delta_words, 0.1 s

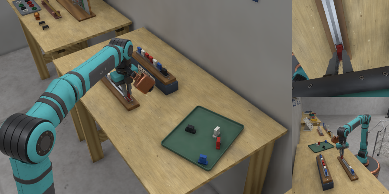R -155 883 1084, 0 100 0, 85 0 53, 11. Base. Camera 1827, -5 64 76, 100 8 0

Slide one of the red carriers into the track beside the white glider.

R left 2 down 3 away 3 close 11 B500500500
